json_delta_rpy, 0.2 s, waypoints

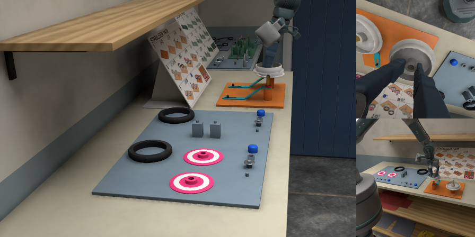R 314 -525 142, 25 -9 -96, 35 94 0, 24. Base. Camera 818 1022 536, -10 -93 -34, -99 13 -5

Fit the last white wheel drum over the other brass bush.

{"arm": {"position": {"x": -0.1, "y": -0.6, "z": -9.9}, "rotation": {"roll": -0.1, "pitch": -0.1, "yaw": 0.1}, "grip": 0.00}, "base": {"forward": 0.5, "left": 0.7, "turn_left": 0.0}}
